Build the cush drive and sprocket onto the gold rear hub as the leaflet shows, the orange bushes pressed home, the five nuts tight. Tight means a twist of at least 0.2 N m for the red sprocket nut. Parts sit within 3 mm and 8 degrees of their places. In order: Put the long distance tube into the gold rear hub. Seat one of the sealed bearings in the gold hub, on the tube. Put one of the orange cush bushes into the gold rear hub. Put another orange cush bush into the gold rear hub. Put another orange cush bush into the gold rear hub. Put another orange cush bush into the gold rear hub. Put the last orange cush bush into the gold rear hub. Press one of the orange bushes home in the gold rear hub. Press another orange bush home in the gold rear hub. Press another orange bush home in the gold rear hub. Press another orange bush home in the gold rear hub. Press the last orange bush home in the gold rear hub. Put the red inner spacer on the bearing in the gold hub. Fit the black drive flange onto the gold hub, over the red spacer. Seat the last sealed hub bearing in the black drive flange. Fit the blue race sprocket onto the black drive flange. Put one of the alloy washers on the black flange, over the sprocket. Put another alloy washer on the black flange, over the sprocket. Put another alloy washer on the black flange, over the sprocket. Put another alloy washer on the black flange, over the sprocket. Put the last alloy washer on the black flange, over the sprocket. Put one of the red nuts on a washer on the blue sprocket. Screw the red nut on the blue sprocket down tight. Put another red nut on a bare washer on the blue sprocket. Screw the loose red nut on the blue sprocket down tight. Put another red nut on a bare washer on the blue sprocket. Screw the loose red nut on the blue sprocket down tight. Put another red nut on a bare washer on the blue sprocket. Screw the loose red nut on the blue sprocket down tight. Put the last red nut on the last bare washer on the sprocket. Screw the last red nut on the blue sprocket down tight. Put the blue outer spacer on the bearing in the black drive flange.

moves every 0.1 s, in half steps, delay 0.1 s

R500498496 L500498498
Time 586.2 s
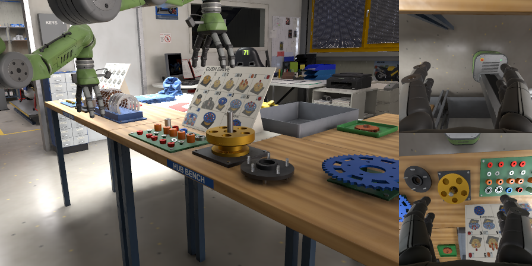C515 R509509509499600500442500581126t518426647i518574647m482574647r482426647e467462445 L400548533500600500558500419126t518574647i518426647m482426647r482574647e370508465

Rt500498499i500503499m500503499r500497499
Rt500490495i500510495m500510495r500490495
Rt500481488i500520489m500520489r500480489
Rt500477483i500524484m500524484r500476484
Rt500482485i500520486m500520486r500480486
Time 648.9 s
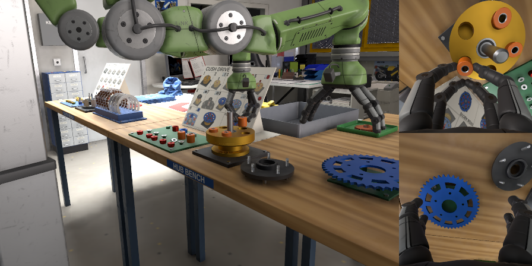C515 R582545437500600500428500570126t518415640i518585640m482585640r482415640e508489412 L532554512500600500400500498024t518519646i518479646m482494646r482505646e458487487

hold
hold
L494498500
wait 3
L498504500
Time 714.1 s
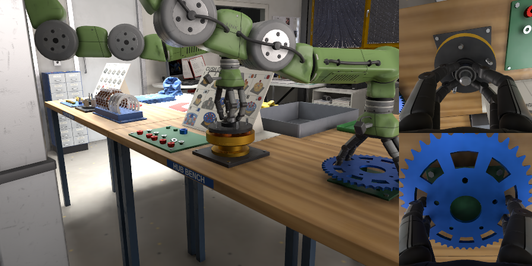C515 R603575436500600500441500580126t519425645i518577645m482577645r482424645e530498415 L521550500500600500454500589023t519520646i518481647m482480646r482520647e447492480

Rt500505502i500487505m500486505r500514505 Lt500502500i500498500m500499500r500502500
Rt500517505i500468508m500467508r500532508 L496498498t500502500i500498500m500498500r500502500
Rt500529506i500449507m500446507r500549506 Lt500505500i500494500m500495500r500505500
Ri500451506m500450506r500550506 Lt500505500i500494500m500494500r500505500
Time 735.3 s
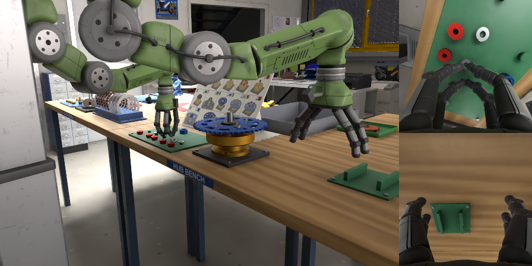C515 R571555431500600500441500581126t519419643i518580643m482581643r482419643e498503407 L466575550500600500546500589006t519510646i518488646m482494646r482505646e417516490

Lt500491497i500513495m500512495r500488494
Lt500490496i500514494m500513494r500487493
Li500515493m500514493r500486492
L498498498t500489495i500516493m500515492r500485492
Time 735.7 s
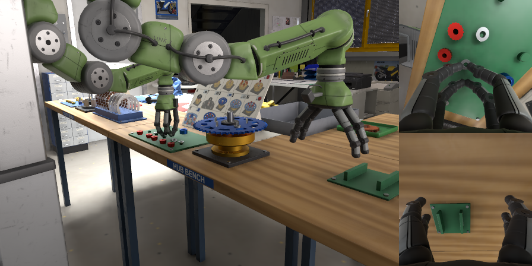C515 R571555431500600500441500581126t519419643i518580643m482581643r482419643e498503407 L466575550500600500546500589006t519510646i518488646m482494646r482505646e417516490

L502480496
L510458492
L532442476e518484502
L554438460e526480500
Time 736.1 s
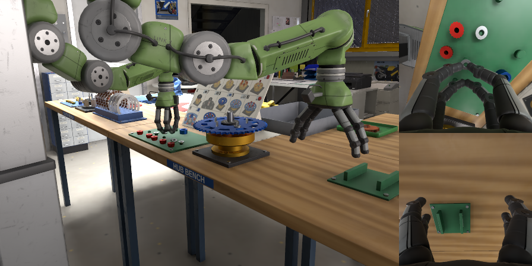C515 R571555431500600500441500581126t519419643i518580643m482581643r482419643e498503407 L468569549500600500546500589006t518510646i518488646m482494646r482505646e419514490

Re504504502 L570442449e534476500
L578452443
L579460441
L579460441
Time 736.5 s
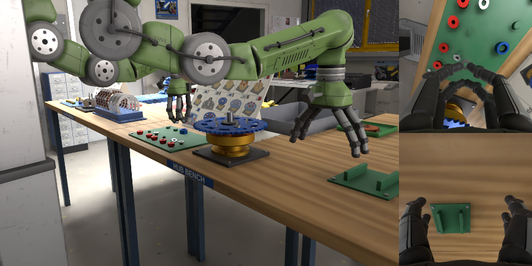C515 R571555431500600500441500581126t519419643i518580643m482581643r482419643e498503407 L484558538500600501546499589006t518510646i518488646m482494646r482505646e426509489

L580458443
L580458443
L577460441
L577460441
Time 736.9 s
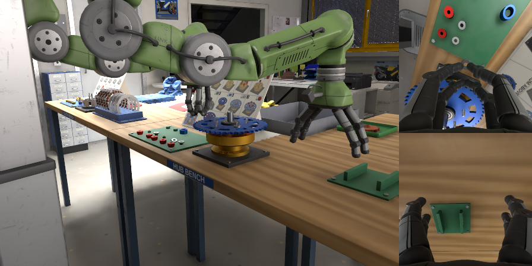C515 R571555431500600500441500581126t519419643i518580643m482581643r482419643e498503407 L501549525499600501546500589006t518509646i518488646m482494646r482505646e437501487

L577458441
L578460443
L578468443
L576478445
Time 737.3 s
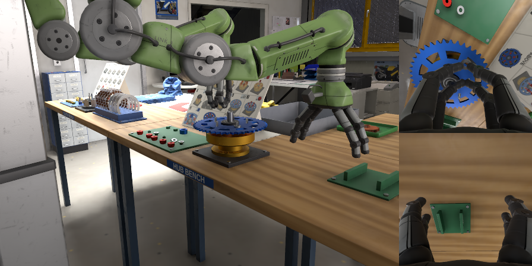C515 R571555431501600500441500581126t519419643i518580643m482581643r482419643e498503407 L519541512499600501546500589006t518510646i518488646m482494646r482505646e450492485

L568496451
L558512457
L546524464
L536528472
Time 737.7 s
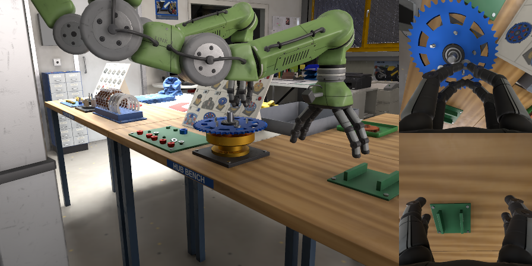C515 R572555431500600500441500581126t519419643i518580643m482581643r482419643e498503407 L533541502499600500546500589006t518510646i518488646m482494646r482505646e460487482

L524528480
L514522488
L506512494
hold
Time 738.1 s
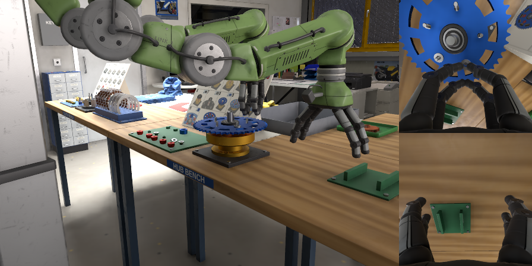C515 R571555431500600500441500581126t519419643i518580643m482581643r482419643e498503407 L539547498499600500546500589006t518510646i518488646m482494646r482505646e464487481

hold
hold
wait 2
L494498502
hold
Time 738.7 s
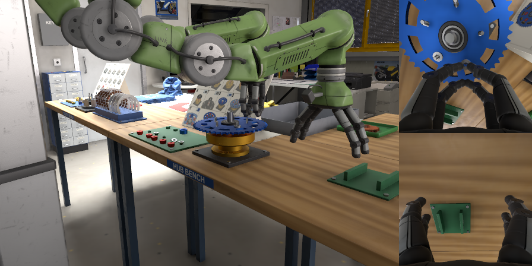C515 R571555431500600500441500581126t519419643i518580643m482581643r482419643e498503407 L539547498500600500546500589006t518510646i518488646m482494646r482505646e463488481

hold
hold
L498504498
L498510498
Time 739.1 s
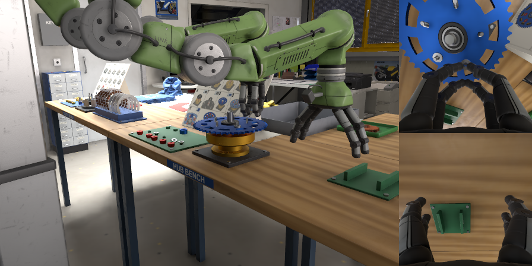C515 R571555431500600500441500581126t519419643i518580643m482581643r482419643e498503407 L539547498500600500546500589006t518510646i518488646m482494646r482505646e463488481

L498512498
L498514498
L496516498
L496516500m500514493r500486493
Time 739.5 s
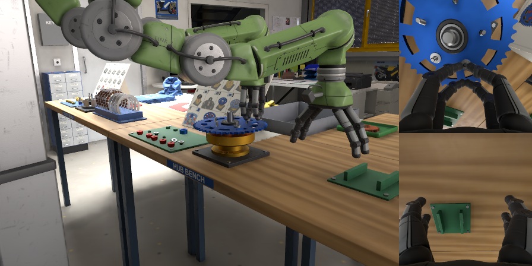C515 R571555431500600500441500581126t519419643i518580643m482581643r482419643e498503407 L539551498500600500547500589006t518510646i518488646m482494646r482505646e463489481

Lt500494497i500511496m500508496r500492496
Lt500503499i500501499m500496499r500504499
Lt500509500i500494500m500488501r500513501
Lt500510500i500492500m500488501r500513501
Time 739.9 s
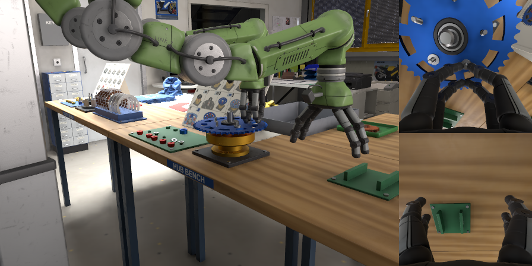C515 R571555431500600500441500581126t519419643i518580643m482581643r482419643e498503407 L539552498500600500547500589009t518513646i518488646m482491645r482508645e463489481

L496498500i500492501
Lt500502501i500496501
hold
Lt500499500r500501500
hold
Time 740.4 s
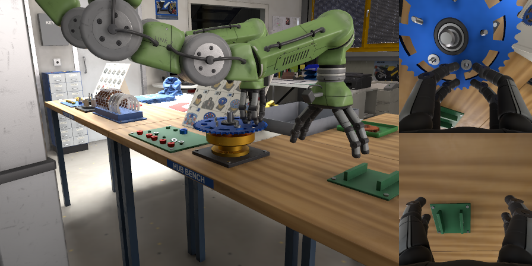C515 R571555431500600500441500581126t519419643i518580643m482581643r482419643e498503407 L539552498500600500546500589022t518519647i518480647m482481646r482519647e463490481

hold
L496474500t500499500i500502500m500501500r500499500
L494450502
L482440512500496500500i500501500
L462444526500494500500
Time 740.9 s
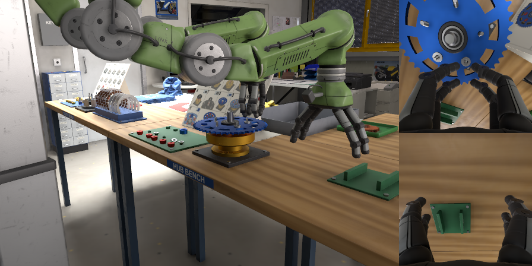C515 R572555431500600500441500581126t519419643i518580643m482581643r482419643e498503407 L538544499500600501546500589020t518518646i518482647m482482646r482518647e462487481

L438462547500490500500e462512518
L419484563498486502500e450528524
Re502500502 L409500571498484502500e442528525
L407506573500484502500
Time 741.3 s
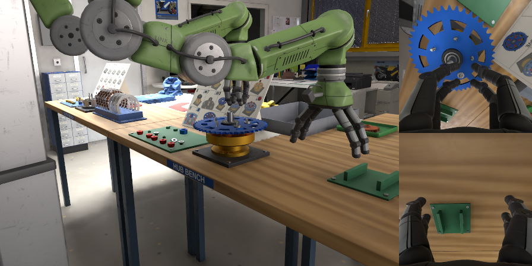C515 R571555431500600500441500581126t519419643i518580643m482581643r482419643e498503407 L523539511500600500537500593020t518518646i518482647m482482646r482518647e451492485

L409508571500486502500
L409506571500486502500
L409506571500484500500
L411506571500484500500
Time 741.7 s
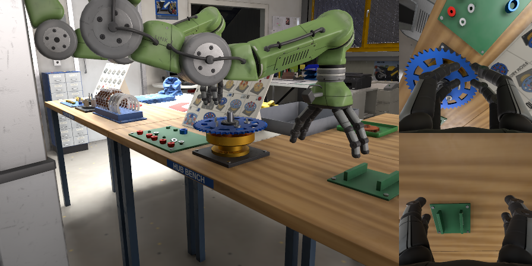C515 R571555431500600500441500581126t519419643i518580643m482581643r482419643e498503407 L504541526500600500526500596020t518518646i518482647m482482646r482518647e438496489

L411506571500484502500
L409506571500484502500
L411506571500486502500
L411508569500486502500
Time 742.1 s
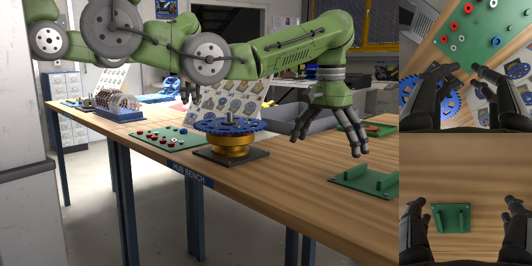C515 R571555431500600500441500581126t519419643i518580643m482581643r482419643e498503407 L485542542500600499515501599020t518518646i518482647m482482646r482518647e428498493

L413512567502486500500
L417520565502486500500
L425536559500486502500
L436552551500488502500
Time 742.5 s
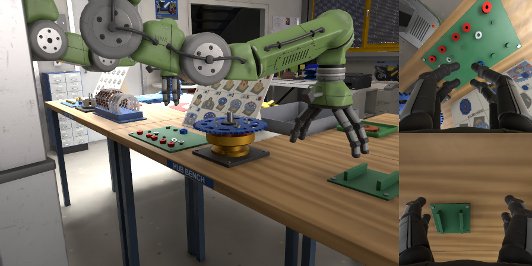C515 R571555431500600500441500581126t519419643i518580643m482581643r482419643e498503407 L468547556500600499505501600020t518518646i518482647m482482646r482518647e421501497

Re502498502 L448570540502492500500e482544512
L458574530502494500500
L470560520502494500500
L482538512
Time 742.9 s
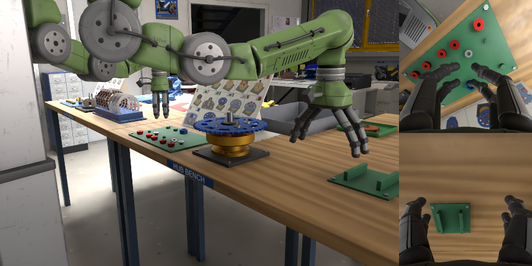C515 R571555431501600500441500581126t519419643i518580643m482581643r482419643e498503407 L458562564500600499499501600020t518518646i518482647m482482646r482518647e418509499

L490522506
hold
hold
hold
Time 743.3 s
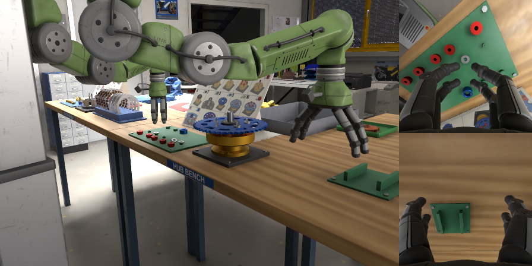C515 R571555431501600500441500581126t519419643i518580643m482581643r482419643e498503407 L457565565500600500499500600020t518518646i518482647m482482646r482518647e418510499

hold
L498498498
hold
L498506498
L500518498
L500530498
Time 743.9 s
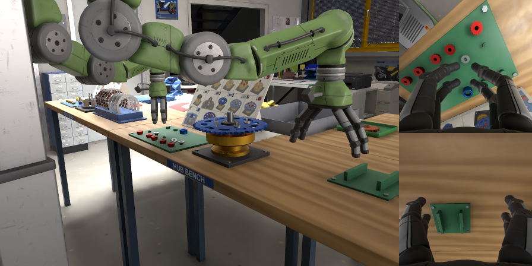C515 R571555431500600500441500581126t519419643i518580643m482581643r482419643e498503407 L457566565500600500499500600020t518518646i518482647m482482646r482518647e417511499

L498540498
L498538498
L498528498
L498516498
